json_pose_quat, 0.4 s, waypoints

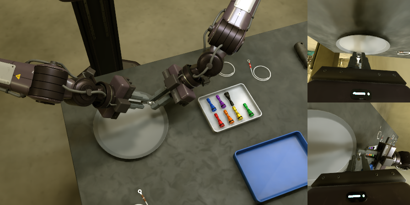R 446 36 97, -1 74 -67, -30 64 71, 17. L 446 75 69, 0 -76 -65, 100 0 0, 15. Base. Camera 837 -70 824, -45 17 -88, 32 95 1
{"right": {"position": [0.446, 0.036, 0.097], "rotation": [0.056, -0.142, 0.903, 0.401], "gripper": 0.017}, "left": {"position": [0.446, 0.075, 0.069], "rotation": [0.297, 0.641, 0.642, -0.299], "gripper": 0.015}, "base": [0.000, 0.000, 0.000]}

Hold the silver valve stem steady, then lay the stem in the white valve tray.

{"right": {"position": [0.446, 0.035, 0.098], "rotation": [0.232, -0.541, 0.739, 0.330]}, "left": {"position": [0.446, 0.075, 0.068], "gripper": 0.000}}
